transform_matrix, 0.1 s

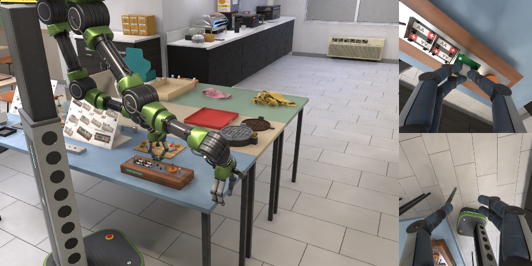R 281 -783 200, 0 0 -100, -95 -31 0, 46, tips 0 -32 145, 12 31 147, -12 31 147. L 337 -214 109, 0 2 -100, 80 -59 -1, 4, tips 0 12 145, 12 -14 147, -12 -4 145. Base. Camera -400 -1577 902, 54 74 -40, 80 -59 -2
right matrix: 0.314 -0.949 0.001 0.281 -0.949 -0.314 -0.002 -0.783 0.002 0.000 -1.000 0.200; gripper: 0.046; thumb: 0.000 -0.032 0.145; index: 0.012 0.031 0.147; middle: -0.012 0.031 0.147
left matrix: 0.595 0.804 0.001 0.337 0.804 -0.595 0.015 -0.214 0.013 -0.008 -1.000 0.109; gripper: 0.004; thumb: 0.000 0.012 0.145; index: 0.012 -0.014 0.147; middle: -0.012 -0.004 0.145
base: 0.000 0.000 0.000

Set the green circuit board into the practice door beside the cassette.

right matrix: 0.314 -0.949 0.001 0.280 -0.949 -0.314 -0.001 -0.783 0.002 -0.001 -1.000 0.201; index: 0.012 0.030 0.147; middle: -0.012 0.032 0.147
left matrix: 0.666 0.746 -0.003 0.333 0.746 -0.666 0.001 -0.225 -0.001 -0.003 -1.000 0.096; gripper: 0.000; thumb: 0.000 0.005 0.142; index: 0.012 -0.004 0.143; middle: -0.012 -0.003 0.145
